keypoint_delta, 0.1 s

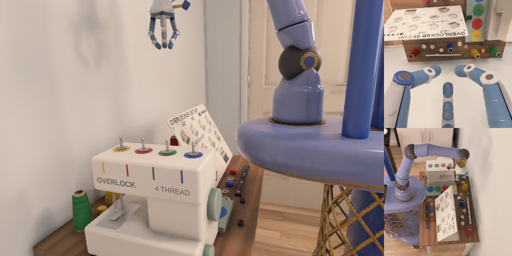R -92 -101 867, 0 100 0, -80 0 -60, 26, tips 0 -21 147, 18 11 146, -18 10 146. Base. Camera 414, -1 23 97, 100 4 0

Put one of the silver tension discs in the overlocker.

R500500500504500502497500497t500500500i501500500m499500500 B521511527
